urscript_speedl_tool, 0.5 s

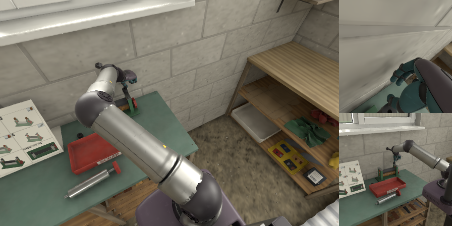R -243 637 737, -10 98 18, 50 -11 86, 25, tips 15 31 123, 23 71 126, 6 71 125, -10 41 66, -21 39 59. Base. Camera 803, 0 78 63, 100 0 0

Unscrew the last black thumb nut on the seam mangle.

speedl(in_tool([-0.028, -0.055, -0.011, 0.05, -0.09, 0.00]), a=5)
rq_move(157)
set_thumb([-0.002, -0.013, 0.002])
set_index([0.000, 0.000, 0.000])
set_middle([0.000, 0.000, 0.000])
set_ring([0.000, 0.000, 0.000])
set_little([0.000, 0.000, 0.000])
set_base([0.000, 0.000, 0.000])
